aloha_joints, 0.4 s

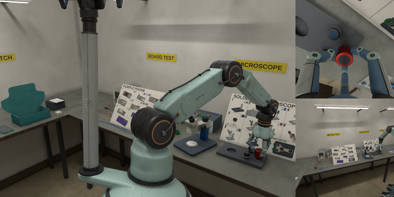R joints 40 56 67 6 52 66, 458 -416 58, -1 0 -100, -34 -94 0, 37, tips 0 -27 146, 22 12 146, -24 14 146. Torso joints 270. Base. Camera -697 -218 686, 90 31 -31, 33 -95 -1
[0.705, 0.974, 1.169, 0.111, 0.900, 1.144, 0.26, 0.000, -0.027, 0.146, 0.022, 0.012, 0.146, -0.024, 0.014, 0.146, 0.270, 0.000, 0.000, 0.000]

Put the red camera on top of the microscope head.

[0.699, 0.880, 1.214, 0.106, 0.946, 1.148, 0.16, 0.000, -0.013, 0.141, 0.005, 0.002, 0.137, -0.005, 0.003, 0.137, 0.271, 0.000, 0.000, 0.000]
